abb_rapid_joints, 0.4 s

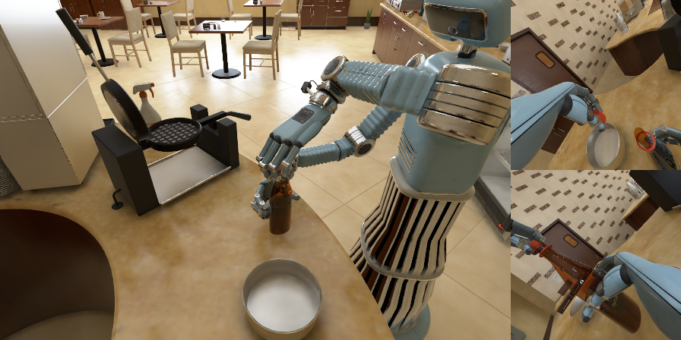R joints 30 2 -22 69 102 -53 2, 473 199 115, -63 78 0, 78 63 0, 85, tips 16 38 128, 25 139 128, 6 139 128, -11 140 123, -28 142 107. L joints 111 81 -95 131 67 -99 115, 473 279 301, 0 0 -100, -68 -73 0, 22, tips 17 -74 128, 25 -112 127, 7 -113 127, -11 -107 122, -27 -110 106. Torso joints 446. Camera 438 828 704, 14 -79 -60, -99 -15 -3
T_ROB_R: MoveAbsJ [30.3,2.0,-21.8,68.6,101.5,-52.6,1.9], vmax, fine, tool0;
T_ROB_R: g_MoveTo 84.6;
T_ROB_R: Set_thumb [16.3,38.2,127.5];
T_ROB_R: Set_index [24.9,139.3,127.6];
T_ROB_R: Set_middle [6.2,139.3,128.1];
T_ROB_R: Set_ring [-11.1,140.3,123.1];
T_ROB_R: Set_little [-28.3,141.7,107.0];
T_ROB_L: MoveAbsJ [111.0,81.1,-94.5,130.6,66.9,-99.0,115.3], vmax, fine, tool0;
T_ROB_L: g_MoveTo 22.4;
T_ROB_L: Set_thumb [17.3,-73.6,127.6];
T_ROB_L: Set_index [25.5,-112.3,127.3];
T_ROB_L: Set_middle [6.9,-112.8,127.3];
T_ROB_L: Set_ring [-11.1,-107.3,122.5];
T_ROB_L: Set_little [-27.4,-110.1,106.4];
Set_torso [445.7];

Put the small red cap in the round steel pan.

T_ROB_R: MoveAbsJ [30.8,2.4,-21.3,68.0,102.0,-53.2,1.6], vmax, fine, tool0;
T_ROB_R: g_MoveTo 103.1;
T_ROB_R: Set_thumb [16.3,28.5,126.1];
T_ROB_R: Set_index [24.9,148.7,127.5];
T_ROB_R: Set_middle [6.2,149.0,127.0];
T_ROB_R: Set_ring [-11.1,148.1,122.0];
T_ROB_R: Set_little [-27.4,151.1,106.3];
T_ROB_L: MoveAbsJ [102.8,98.6,-98.6,132.8,53.9,-82.3,101.4], vmax, fine, tool0;
T_ROB_L: g_MoveTo 7.6;
T_ROB_L: Set_thumb [18.7,-90.7,122.0];
T_ROB_L: Set_index [23.4,-98.3,124.3];
T_ROB_L: Set_middle [6.7,-104.1,125.1];
T_ROB_L: Set_ring [-11.1,-107.9,122.4];
T_ROB_L: Set_little [-27.2,-110.1,106.3];
